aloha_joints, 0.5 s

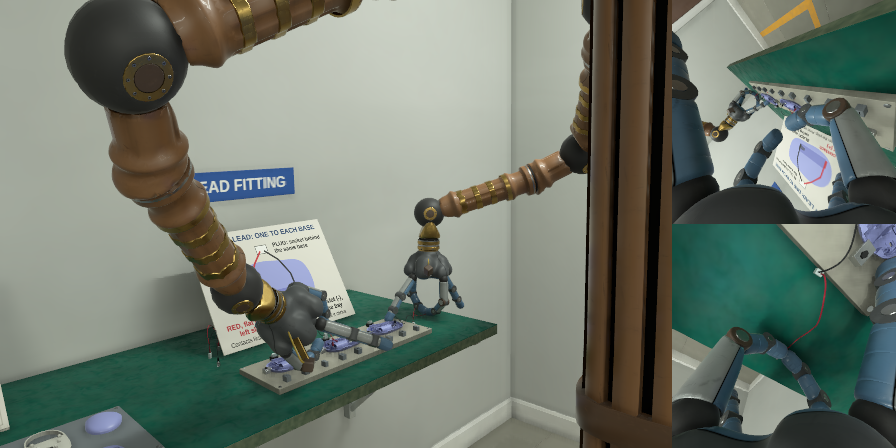R joints 64 51 -114 92 50 -71 49, 572 -274 854, 1 5 -100, 99 -12 0, 0, tips 0 -7 163, 139 0 163, 0 9 163, -134 0 167. L joints 78 72 -146 105 -16 18 52, 453 204 948, 24 -80 -55, -16 52 -84, 12, tips 0 16 163, 146 -1 158, 0 -16 163, -146 0 158. Torso joints 598. Base. Camera -320 846 1302, 74 -66 -13, -67 -74 -4
[1.358, 1.259, -2.542, 1.833, -0.286, 0.305, 0.903, 0.06, 0.000, 0.016, 0.163, 0.146, -0.001, 0.158, 0.000, -0.016, 0.163, -0.146, 0.000, 0.158, 1.123, 0.895, -1.983, 1.612, 0.876, -1.237, 0.852, 0.00, 0.000, -0.007, 0.163, 0.139, 0.000, 0.163, 0.000, 0.009, 0.163, -0.134, 0.000, 0.167, 0.598, 0.000, 0.000, 0.000]

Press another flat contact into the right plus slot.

[1.359, 1.257, -2.543, 1.831, -0.286, 0.306, 0.902, 0.06, 0.000, 0.016, 0.163, 0.146, -0.001, 0.158, 0.000, -0.016, 0.163, -0.146, 0.000, 0.158, 1.130, 0.936, -1.949, 1.803, 0.862, -1.403, 1.046, 0.00, 0.000, -0.006, 0.162, 0.130, 0.000, 0.169, 0.000, 0.005, 0.161, -0.133, 0.000, 0.167, 0.599, 0.000, 0.000, 0.000]
